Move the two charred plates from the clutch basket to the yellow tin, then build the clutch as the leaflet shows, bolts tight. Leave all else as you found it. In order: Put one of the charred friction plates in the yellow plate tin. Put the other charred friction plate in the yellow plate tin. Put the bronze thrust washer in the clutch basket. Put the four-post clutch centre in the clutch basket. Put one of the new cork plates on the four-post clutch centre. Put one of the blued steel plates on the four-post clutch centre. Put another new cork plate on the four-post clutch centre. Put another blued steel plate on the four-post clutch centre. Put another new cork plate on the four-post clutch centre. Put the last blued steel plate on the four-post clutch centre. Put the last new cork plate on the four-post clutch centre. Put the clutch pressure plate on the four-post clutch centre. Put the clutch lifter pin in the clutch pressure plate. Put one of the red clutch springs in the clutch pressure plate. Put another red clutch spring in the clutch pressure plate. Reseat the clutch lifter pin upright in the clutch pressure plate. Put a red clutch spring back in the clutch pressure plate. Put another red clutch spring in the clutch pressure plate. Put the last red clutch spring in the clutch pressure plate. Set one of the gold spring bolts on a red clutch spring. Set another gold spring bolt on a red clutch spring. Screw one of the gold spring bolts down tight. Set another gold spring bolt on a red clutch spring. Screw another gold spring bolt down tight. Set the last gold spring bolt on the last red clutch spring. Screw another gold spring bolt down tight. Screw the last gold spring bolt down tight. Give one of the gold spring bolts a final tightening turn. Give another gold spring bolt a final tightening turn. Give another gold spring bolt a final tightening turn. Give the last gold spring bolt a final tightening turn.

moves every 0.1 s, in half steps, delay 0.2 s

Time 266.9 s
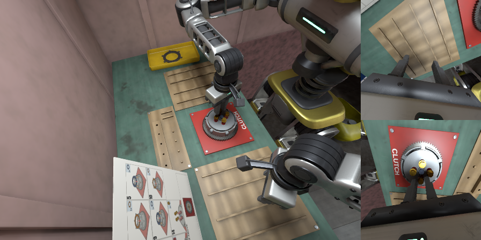C557 R524629341500600500417500445018e500571409 L544621271500600500545500589060e599554227

R500500500500454500500
R500500500500412500500
R500500500500394500500
R500500500500390500500
R500500500500390500500e499484498
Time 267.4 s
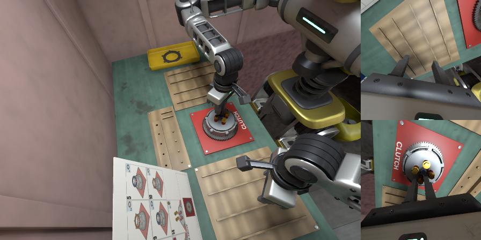C557 R524629341500600500448500415018e500569409 L544621271500600500545500589060e599554227

R500500500500390500500
R500500500500390500500
R500500500500390500500
R500500500501390498500
R500500500501390498500
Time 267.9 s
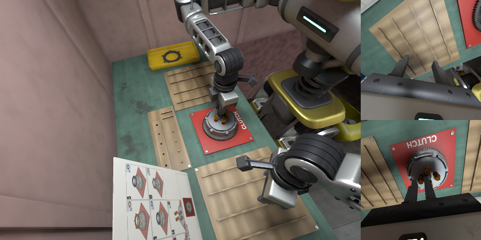C557 R524629341500600500547500412018e499565408 L544621271500600500545500589060e599554227

R500500500498390499500e499482498
R500500500498390499500 Le500500500
R500500500500390500500
R500500500500390500500
R500502500500390500500
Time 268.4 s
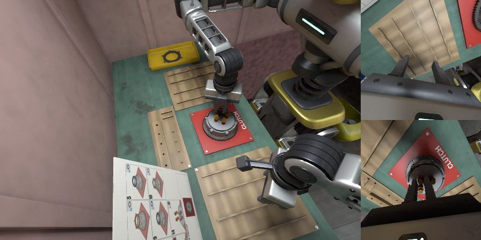C557 R524629341500600500600500495018e499561408 L544621271500600500545500589060e599554227

R500500500500390500500
R500500500500388500500
R500498500500388500500
R500498500500390500500
R500500500501390498500
